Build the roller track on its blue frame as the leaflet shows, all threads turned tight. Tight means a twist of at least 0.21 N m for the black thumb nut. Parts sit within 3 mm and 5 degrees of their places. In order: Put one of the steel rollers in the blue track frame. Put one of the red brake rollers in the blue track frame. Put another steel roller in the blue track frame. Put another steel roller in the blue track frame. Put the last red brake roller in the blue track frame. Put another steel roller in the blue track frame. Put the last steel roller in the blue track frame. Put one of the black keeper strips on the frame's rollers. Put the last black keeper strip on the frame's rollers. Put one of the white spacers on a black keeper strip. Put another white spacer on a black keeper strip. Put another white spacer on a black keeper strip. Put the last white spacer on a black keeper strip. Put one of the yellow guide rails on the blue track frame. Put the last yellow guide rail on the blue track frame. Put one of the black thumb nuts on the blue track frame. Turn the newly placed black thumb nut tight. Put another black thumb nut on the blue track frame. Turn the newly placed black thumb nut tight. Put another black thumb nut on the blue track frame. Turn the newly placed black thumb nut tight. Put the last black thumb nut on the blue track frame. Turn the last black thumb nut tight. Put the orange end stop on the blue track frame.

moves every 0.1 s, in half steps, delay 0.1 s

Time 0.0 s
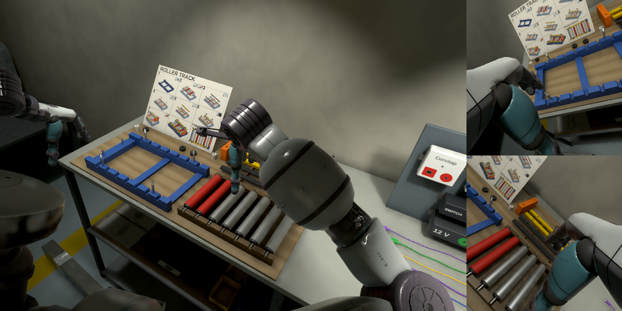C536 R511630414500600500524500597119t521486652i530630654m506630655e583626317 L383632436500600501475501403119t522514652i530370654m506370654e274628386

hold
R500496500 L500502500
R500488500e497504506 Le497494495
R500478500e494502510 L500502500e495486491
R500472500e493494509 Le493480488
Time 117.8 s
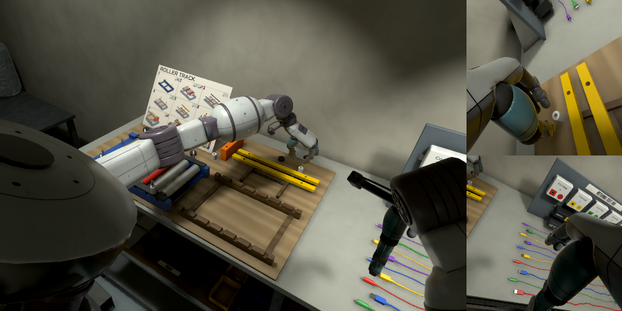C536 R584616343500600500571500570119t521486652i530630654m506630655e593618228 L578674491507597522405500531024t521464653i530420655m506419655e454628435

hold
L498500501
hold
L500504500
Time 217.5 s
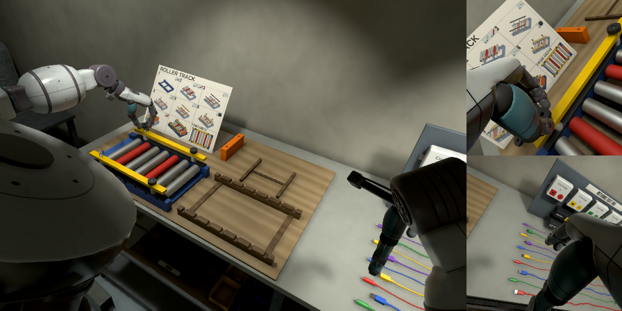C536 R584615344500600500571500570119t521486652i530630654m506630655e593618228 L416660520502600503413503451018t522460653i530421654m506421654e322605418

L499512498
L498516501
L498512501
hold
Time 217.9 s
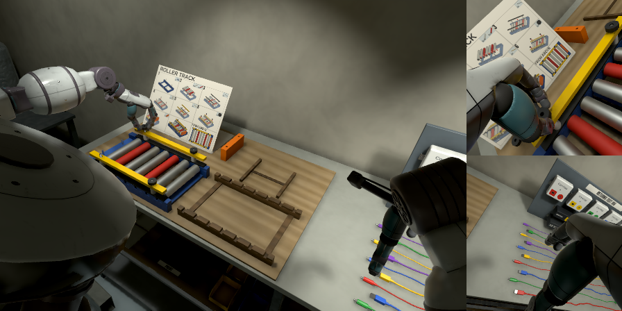C536 R584615344500600500571500570119t521486652i530630654m506630655e593618228 L415663520503600503413504452018t522460653i530421654m506421654e322605418

hold
hold
L502504499500504500500
L500508500500514500500
L498508501500540500500
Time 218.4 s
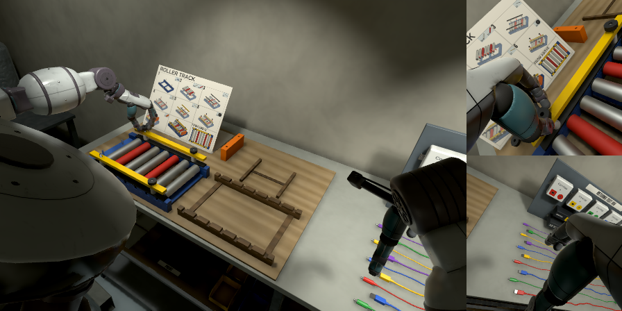C536 R584615344500600500571500570119t521486652i530630654m506630655e593618228 L415663520503600503412504453018t522460653i530421654m506421654e322605418

L498504501498564501500
L498500501498560501500t500489497i500507498m500505498
L501500502500532500500t501500500i500501500m500501500
L502500499500510500500t500501500i500499500m500499500
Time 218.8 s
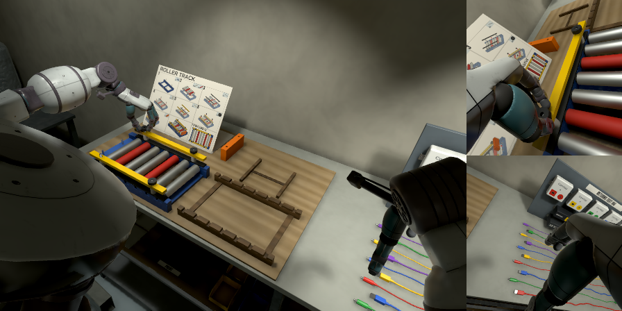C536 R584615344500600500571500570119t521486652i530630654m506630655e593618228 L415664520503600501401504488019t522460653i530421654m506421654e329610423

hold
Lt499500500i500499500m500499500
Lt500501500i500499500m500499500
L500500500t500505500i500495500m501495500
Lt500508500i500494500m501493500
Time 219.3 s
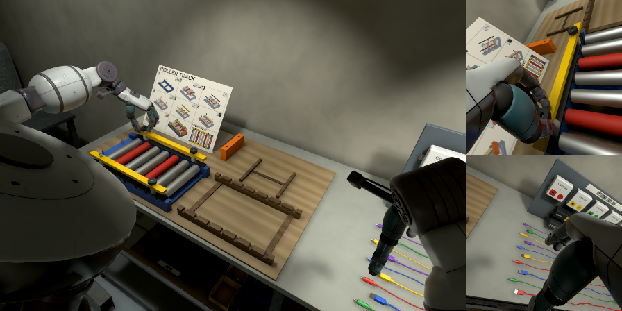C536 R584615344500600500571500570119t521486652i530630654m506630655e593618228 L415664520503600501401504489023t522463653i530419654m505419654e330610424

Li500496500m500495500
Lt500503500i500499500m500499500
Lm500502500
Lm500502500
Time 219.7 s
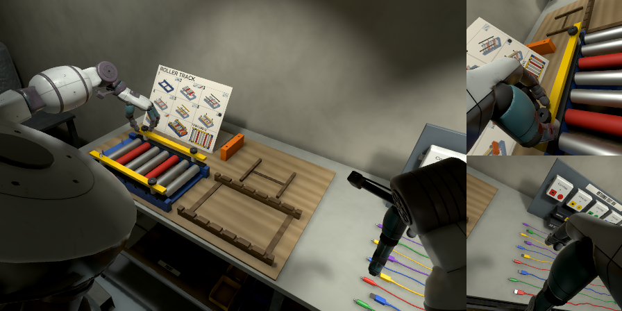C536 R584615344500600500571500570119t521486652i530630654m506630655e593618228 L415664520503600501401503489036t522470653i530414654m506413654e330610424

L512500512499500503500
L531502533497500506500
L547504540497500506500e566528545
L552504530e552516534
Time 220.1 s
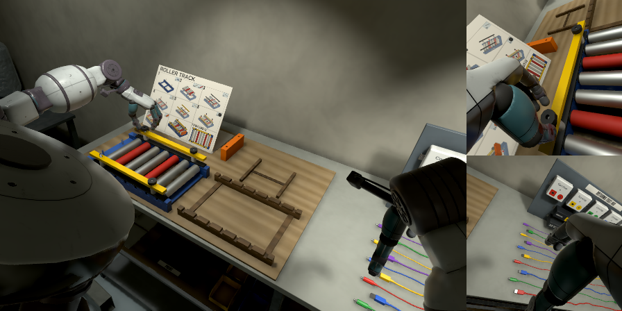C536 R584615343500600500571500570119t521486652i530630654m506630655e593618228 L418664524501600500401501489039t522474654i530414654m506414654e334613427

L554502505t500493499
L556500477501500502500t502491499
L535498456t505491499
L498498445t508494500
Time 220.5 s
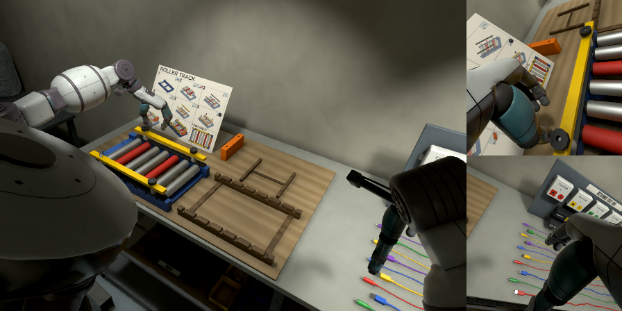C536 R584615344500600500571500570119t521486652i530630654m506630655e594618228 L429664524499600500401499490034t517469653i530414654m506414654e342615432

L466498457t503499500
L452500477t500502500
L454504504t499504501
L460504526t497507501
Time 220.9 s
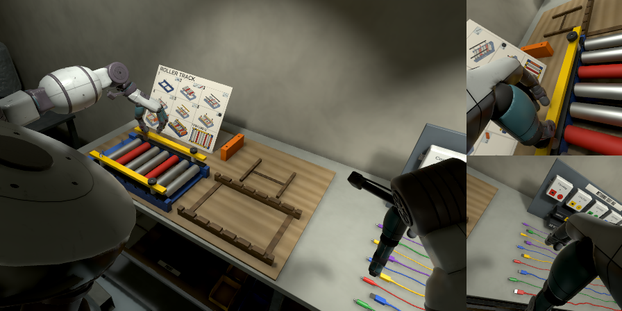C536 R584615343500600500571500570119t521486652i530630654m506630655e593618228 L423664517499600501401499489029t524463652i530414654m506414654e333612427

L477504539t495508501
L497504546t490507501
L521504543t490501500
L539502528t493496499
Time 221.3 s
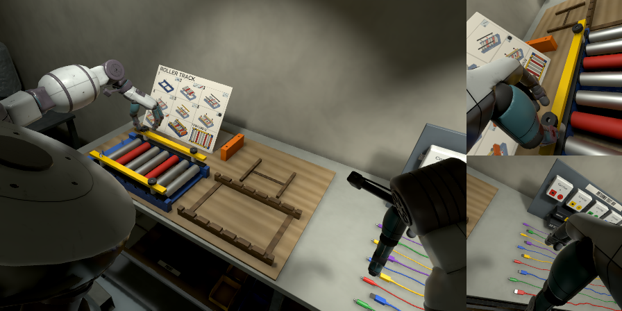C536 R584615343500600500571500570119t521486652i530630654m506630655e594618228 L419664524499600500401499489042t522477654i530414654m506414654e335613428

L551500505t496493499
L554498478t500492499
L534498459t503492499
L497500448t506494500
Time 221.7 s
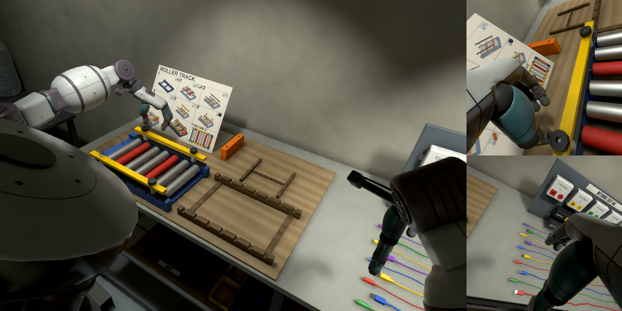C536 R584616344500600500571500570119t521486652i530630654m506630655e594618228 L429664524499600500401499489036t514471653i530414654m506414654e342616432

L466500457t505498500
L451500475t504502501
L453502502t503506501
L459504524t500509501
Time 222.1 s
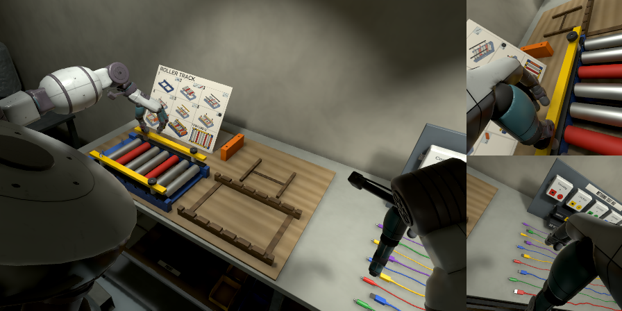C536 R584615343500600500571500570119t521486652i530630654m506630655e593618228 L423664517499600501401499489028t524463652i530414654m506414654e333612427

L475504540t497509501
L496504549t492508501e534508522
L521502543t491502500e545514529
L539500528t492497499e540512525
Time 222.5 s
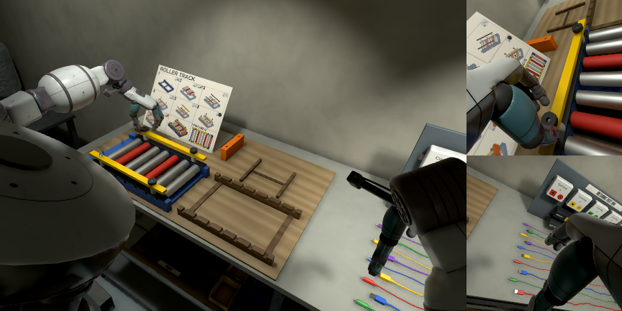C536 R584615344500600500571500570119t521486652i530630654m506630655e594618228 L419664524499600500401499489042t524477654i530414654m506414654e335613428

L550502503t496494499
L555498479t500492499
L536498458t504491500
L497500448t507492500
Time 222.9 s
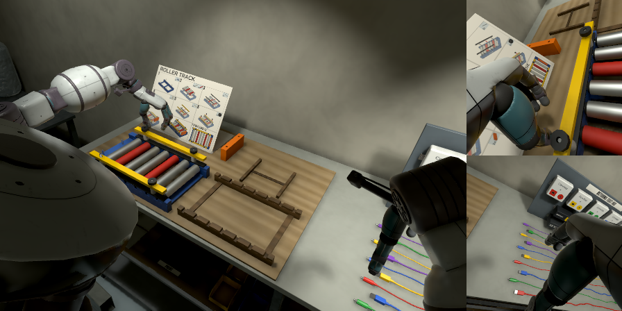C536 R584616344500600500571500570119t521486652i530630654m506630655e594618228 L429664524499600500401499489037t514472653i530414654m506414654e341615432

L463500457t505497500
L450500478t503502500
L453502502t502506501
L461502525t499507501
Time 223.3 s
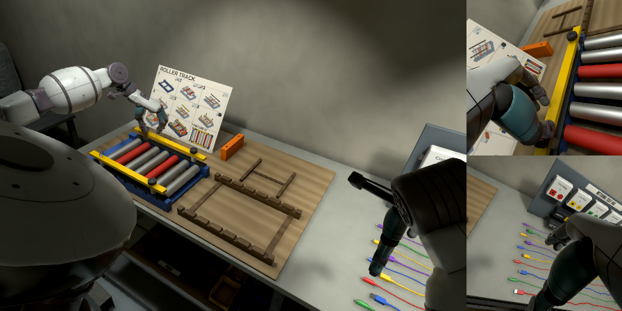C536 R584615343500600500571500570119t521486652i530630654m506630655e594618228 L423664517499600500401499489028t524463652i530414654m506414654e333612427

L477504539t496508501
L495504547t492507501
L519504544t490502500
L540502530t492497500
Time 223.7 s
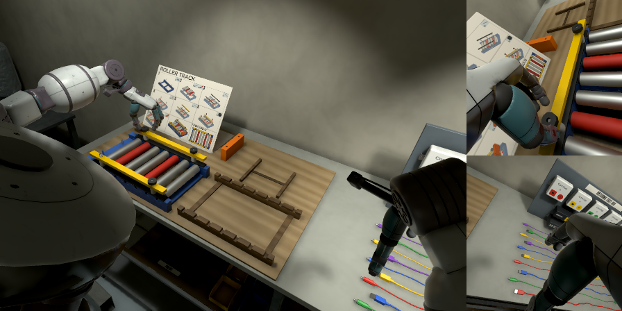C536 R584615343500600500571500570119t521486652i530630654m506630655e594618228 L419664524499600500401499489042t524477654i530414654m506414654e335613428

L551500505t495493499
L556498477t499491499
L533498457t503491499
L497500448t506493500
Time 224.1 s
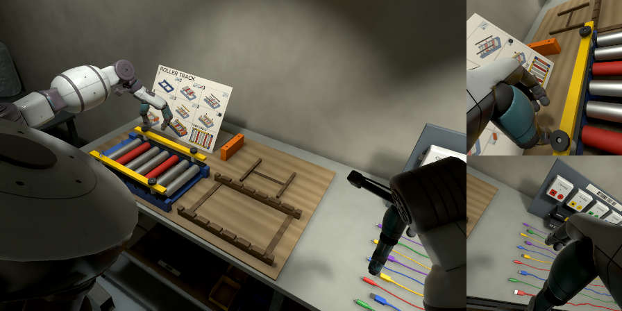C536 R584616344500600500571500570119t521486652i530630654m506630655e594618228 L429664524499600500401499489036t514471653i530414654m506414654e341616432

L464500458t505498500
L452500477t504502501
L447502501t503507501
L448502521t500510501
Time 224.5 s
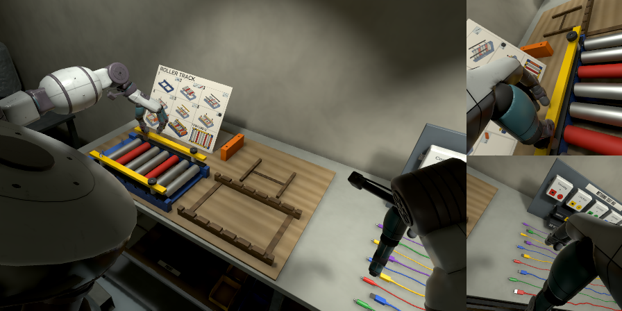C536 R584615343500600500571500570119t521486652i530630654m506630655e594618228 L423664517499600500401499489027t524462652i530414654m506414654e333612427

L457502525t497510501
L476502519t495507501
Lt497502500
Lt499498500
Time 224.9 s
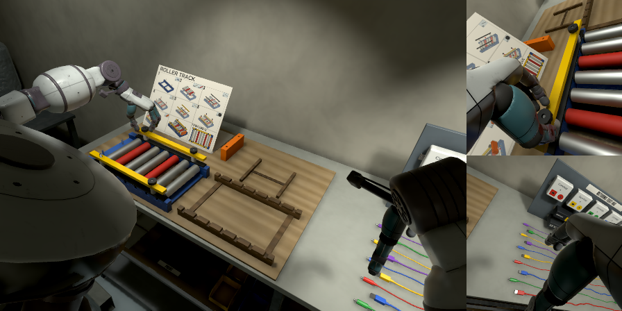C536 R584615344500600500571500570119t521486652i530630654m506630655e594618228 L416664521500600500401500489038t522473654i530414654m506414654e332612426

hold
hold
L513500522t500499500
L529500541t500499500e550518533
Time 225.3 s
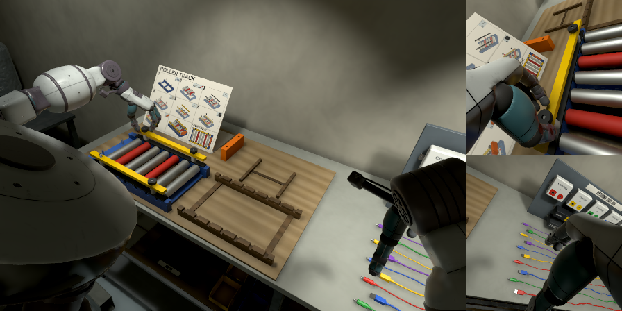C536 R584615343500600500571500570119t521486652i530630654m506630655e594618228 L416664521499600500401499489036t522470653i530414654m506414654e332612426

L547502540e554518533
L556502521
L560502488t501494499
L552498462t503494499
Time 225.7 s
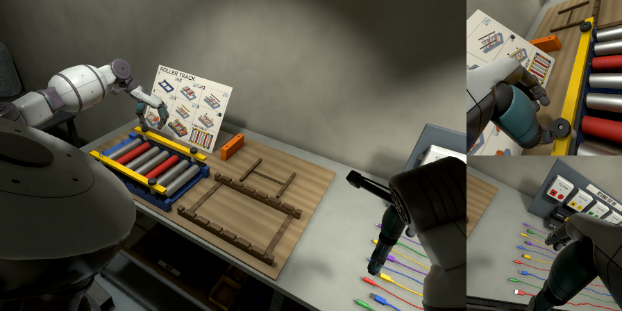C536 R584616344500600500571500570119t521486652i530630654m506630655e593618228 L425664527499600500401499489038t518473654i530414654m506414654e341615432

L518498443t504495499
L480498442
L451498464t500501500
L445500488
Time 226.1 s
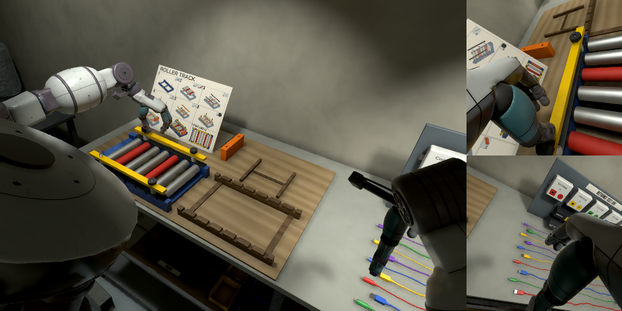C536 R584615343500600500571500570119t521486652i530630654m506630655e593618228 L427664517499600501401499489033t522467653i530414654m506414654e336613428

L453502518
L467502538499500498500t499502501
L492500549
L513500550t496500500
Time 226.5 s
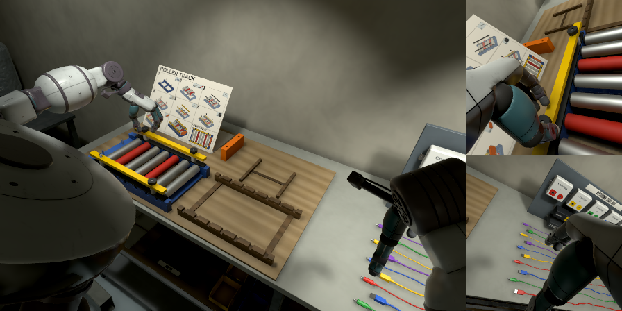C536 R584615343500600500571500570119t521486652i530630654m506630655e593618228 L418664521500600500401500489036t524471654i530415654m506414654e332612426

L537502539t496497499
L551502519t497494499
L561500490t499493499e518500510
L555498463t502493499e494492497
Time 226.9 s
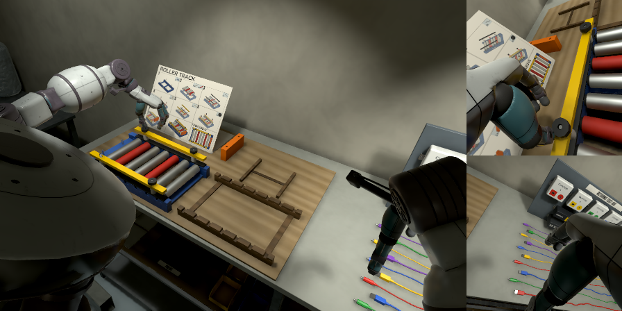C536 R584615344500600500571500570119t521486652i530630654m506630655e593618228 L424664527500600500401500489038t517473653i530415654m506414654e341616431

L521496444t504494500
L478498443t503498500
L451498464t502501500
L445502488t501503500
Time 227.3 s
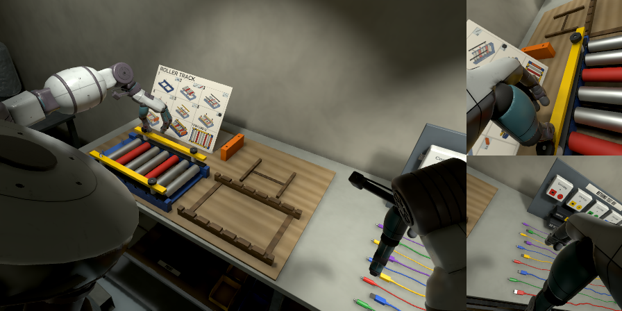C536 R584615343500600500571500570119t521486652i530630654m506630655e594618228 L426664517499600501401499489032t521467653i530415654m506414654e336613428

L453502518
L467502538
L492502549
L513500550t496500500
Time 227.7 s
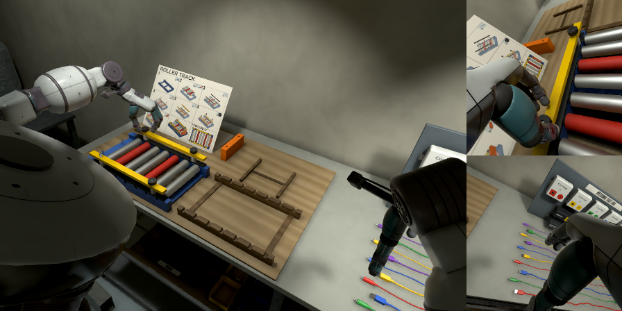C536 R584615343500600500571500570119t521486652i530630654m506630655e594618228 L418664521500600500401500489036t524471653i530415654m506414654e332612426

L537502539t496497500
L553502520t496494499
L561500490t499492499
L555496463t502493499
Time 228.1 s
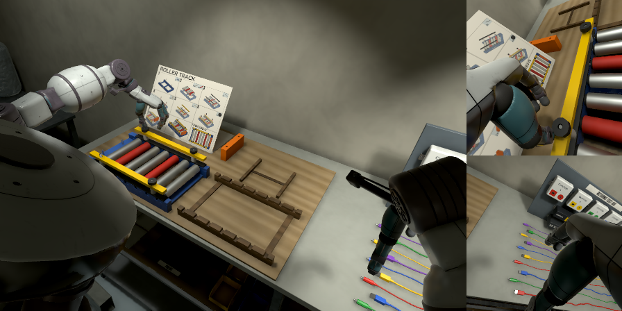C536 R584615344500600500571500570119t521486652i530630654m506630655e594618228 L425664527500600500401500489037t518472653i530415654m506414654e341616431

L519496445t503496500
L478498443t502500500
L451500464t502502500
L445500488
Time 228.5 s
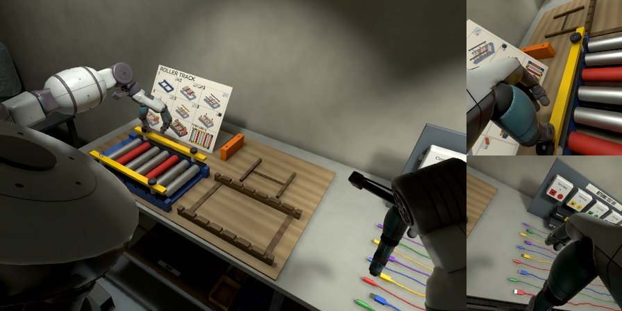C536 R584615343500600500571500570119t521486652i530630654m506630655e594618228 L426664517499600501401499489033t520468653i530415654m506414654e336614428

L449500516
L455502531498494501500t499500501i500501500m500502500
L474502527498468501500t499499500m500501500
L488502512500436500500t500491498i500505499m500503499
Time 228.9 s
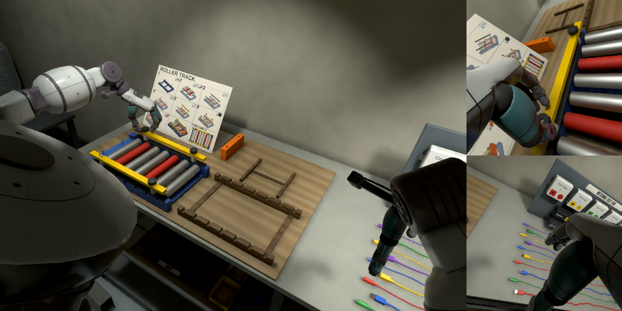C536 R584616344500600500571500570119t521486652i530630654m506630655e594618228 L417664520500600500401500485033t522469653i530415654m506415654e331611425

L497498499502422499500t501485497i499510498m500505499
L500496496502424499500t501486497m500505499
L504496500502428499500t500505502i500497501m500499501
L505498501502428499500t501508502m500497501
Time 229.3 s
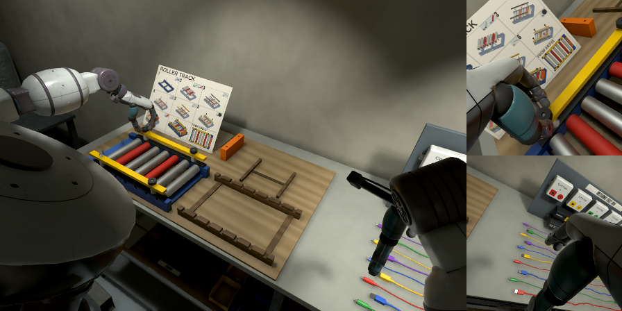C536 R584615343500600500571500570119t521486652i530630654m506630655e594618228 L415664520500600499421499438022t520461652i530419654m506420654e324606419

L504500502502428499500t502508502i500496501m500497501
L503502501503430501500t501504500i500499500
L500500500501426502500t500500499
L503500501501420502500
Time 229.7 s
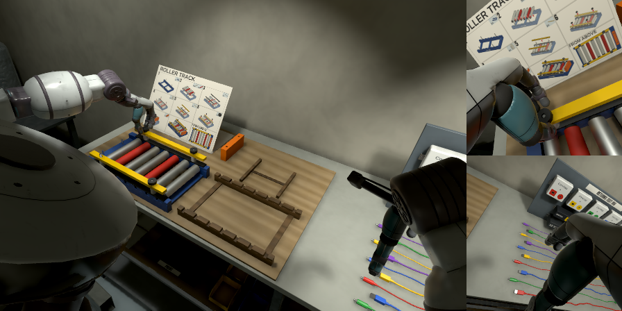C536 R584615344500600500571500570119t521486652i530630654m506630655e594618228 L416664521501600500461500408033t522470654i530416655m506417655e321604417

L501500502501422502500t500496500i500502500m500503500
L503502501501450502500t500495500i500504500m500506500
L501500502501480502500i500505500
Lt500496500i500505500m500506500
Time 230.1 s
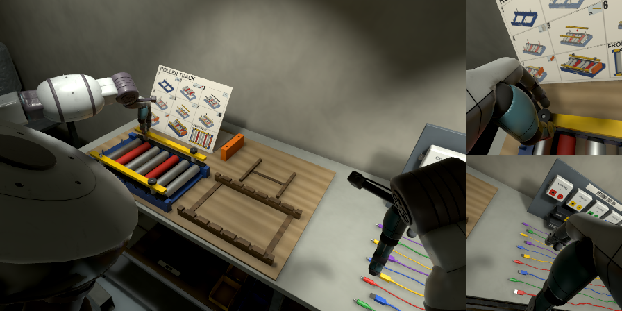C536 R584616344500600500571500570119t521486652i530630654m506630655e594618228 L416664521501600500504500400025t522466653i530419655m506421655e325608421

Lt500501500i500505500m500506500
Lt500499500i500501500m500501500
Lt501487497i500507498m500504498
Lt502476493i500513495m500507496
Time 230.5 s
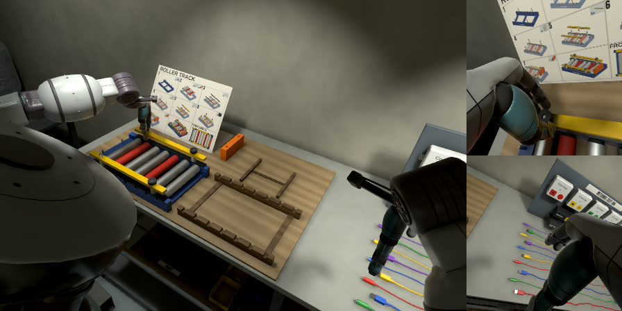C536 R584615344500600500571500570119t521486652i530630654m506630655e594618228 L416664521501600501504501400023t522466654i530422655m506423656e326608421

L499500498500506500500t503470490i499517493m500509495
L499500498500534500500t502472490m501509495
L499500498500564500500t501478494i499514496m501509497
L498500497500578500500t501477493i500516495m501509497
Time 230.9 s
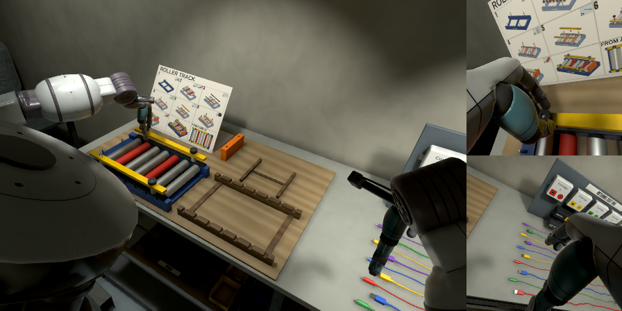C536 R584616344500600500571500570119t521486652i530630654m506630655e594618228 L417664521500600500489500401019t523462653i529422654m505424654e325607420

L499500498499578498500t500474491i500518494m501510496
L500500500499574498500t498474491i499520493
L500500500499572498500m501510496
L502500499499570498500t496474490
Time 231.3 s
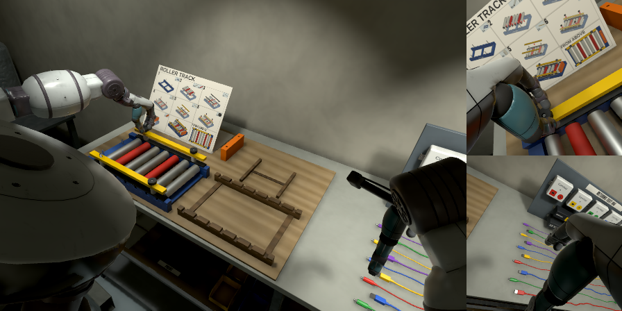C536 R584615344500600500571500570119t521486652i530630654m506630655e594618228 L416664521500600500440500420017t527461653i530423654m505425654e321604417

L502500499499572498500t494474490
L501500497500574500500
L502500499500578500500e539530535
L502500499498584501500t492475491
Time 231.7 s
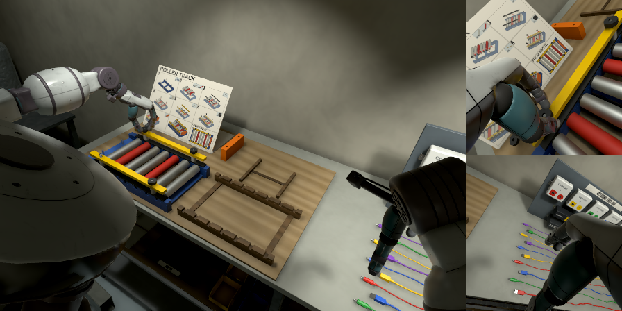C536 R584615344500600500571500570119t521486652i530630654m506630655e594618228 L415664521500600501409500459016t528460652i529422655m505426654e325607420

L501498497498592501500e577540557
L501500497498604501500t490475491i500521493
L502500496498610501500e620536571
L501500495498580501500t488476491i500522492
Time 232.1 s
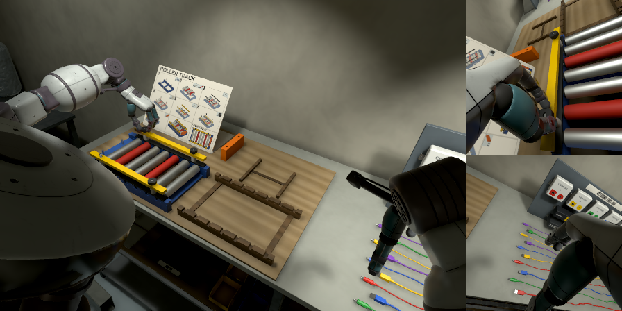C536 R584615344500600500571500570119t521486652i530630654m506630655e593617228 L415664521501600501403501523015t530460653i529421655m504427654e339615430

L502498496
L500500500500510504500t485476490i500518493
L501500502
L501500502499502503500t485476490i500515494m502510495
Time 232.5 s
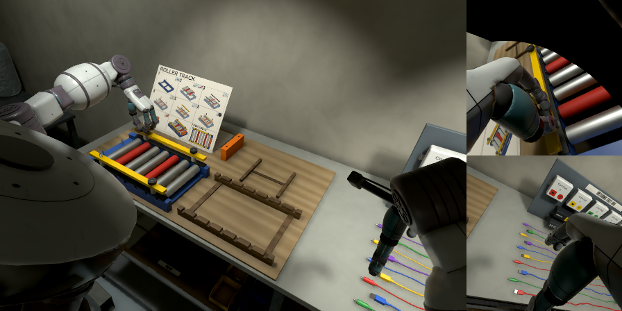C536 R584615343500600500571500570119t521486652i530630654m506630655e594618228 L415664520500600500411500547013t529459652i530426654m505425654e349617436

Lt492481494i499512496m501508497
L504500502499494503500t495493498i499504499m501503499
L504500502499484503500t500501500i499499500m499500500
L501502502500468500500i500499500m500499500
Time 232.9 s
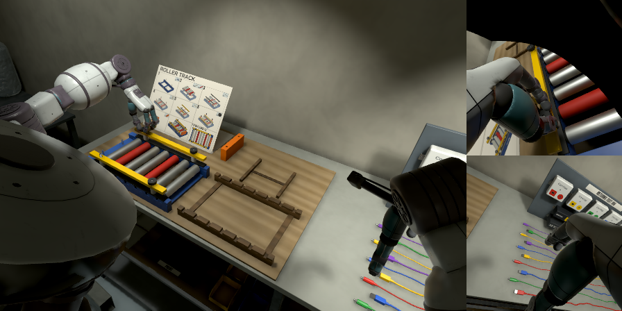C536 R584615343500600500571500570119t521486652i530630654m506630655e594618228 L415664520499600500410500544014t529460653i530426654m505425655e349617436

L501502502500450500500t499500500i500499500m500499500
L501502502501428502500i500499500m500498500
L501502502501408502500t499501500i500498500m500497500
L500500500502404499500t498504499i500494500m500493500
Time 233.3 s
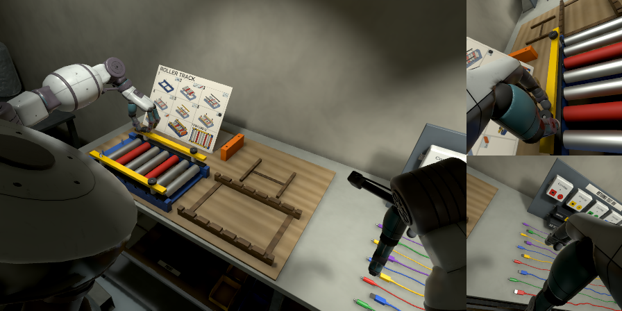C536 R584615344500600500571500570119t521486652i530630654m506630655e593618228 L416664521498600499400498505020t529463653i531423654m504423655e339615431

L502498499502412496500t495505499i499493500m501494500
L502500499503420498500t493505500i499494500
L502500499502424499500t495502501i499498501
L501500502502428499500t498499501
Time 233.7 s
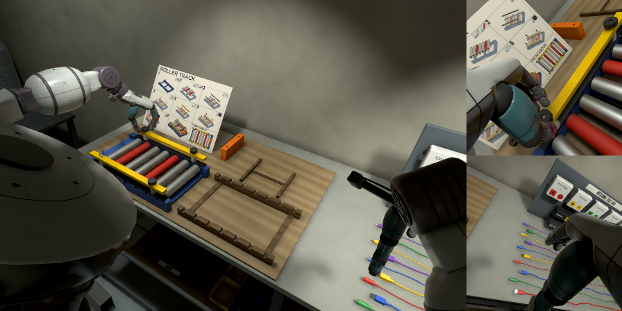C536 R584615343500600500571500570119t521486652i530630654m506630655e593618228 L416664521499600499415499447032t523469653i530416654m505416655e325607421

L501500502503430498500i500501500
L501500502503442498500t499496500i500503500m500504500
L500500500503468501500t499494500i500506500m500505500
Lt499494500m500505500
